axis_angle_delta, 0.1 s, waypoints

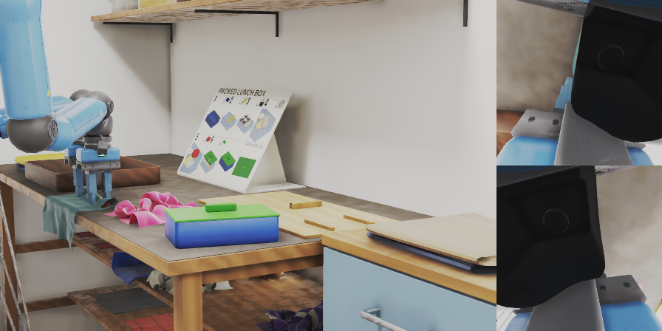R 347 33 14, -1 0 -100, 100 -9 -1, 26. L 360 148 14, 0 0 -100, -100 10 0, 26. Base. Camera -421 -1776 344, 55 83 -13, 83 -55 -1

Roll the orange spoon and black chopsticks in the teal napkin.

right position: 0.2 0.0 -0.1; rotation: 0.56 -0.83 -0.02 0.2; gripper: 2.1
left position: 0.0 0.0 -0.2; rotation: -0.09 -0.27 0.96 0.7; gripper: 2.0
base: 0.0 0.0 0.0
